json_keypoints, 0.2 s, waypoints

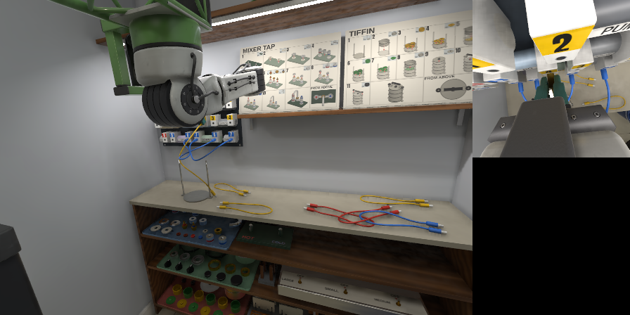R 898 258 381, 58 -1 -81, -1 -100 0, 14. Base. Camera -94 -295 476, 90 34 -26, 34 -94 -7
{"arm": {"points": [827.6, 258.7, 478.7, 898.0, 274.7, 381.3, 897.5, 241.2, 381.3]}, "base": [0.0, 0.0, 0.000]}

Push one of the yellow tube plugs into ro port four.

{"arm": {"points": [827.6, 258.9, 478.2, 897.9, 268.4, 380.9, 897.7, 248.1, 380.9]}, "base": [0.1, 0.0, 0.000]}
